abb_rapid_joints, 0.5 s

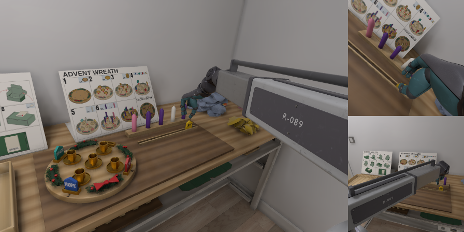R joints 25 83 198 26 -54 -45, 765 -253 113, 0 0 -100, 99 17 0, 24, tips 15 28 121, 23 67 123, 6 67 122, -8 31 78, -18 33 70. Torso joints 694. Base. Camera 126 280 493, 73 -53 -43, -54 -84 10
MoveAbsJ [25.3,83.2,197.6,25.5,-54.3,-44.9], vmax, fine, tool0;
g_MoveTo 24.2;
Set_thumb [15.2,28.0,121.5];
Set_index [23.4,67.4,123.0];
Set_middle [6.2,67.2,122.5];
Set_ring [-8.2,31.2,77.9];
Set_little [-18.5,32.6,70.2];
Set_torso [693.5];
Set_base [0.0,0.0,0.0];

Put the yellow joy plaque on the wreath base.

MoveAbsJ [26.7,81.3,221.8,24.2,-50.6,-42.5], vmax, fine, tool0;
g_MoveTo 23.9;
Set_thumb [15.3,28.2,121.5];
Set_index [23.4,67.7,122.6];
Set_middle [6.7,67.1,122.4];
Set_ring [-8.5,31.0,77.2];
Set_little [-18.3,32.7,70.7];
Set_base [-0.1,-0.1,0.0];
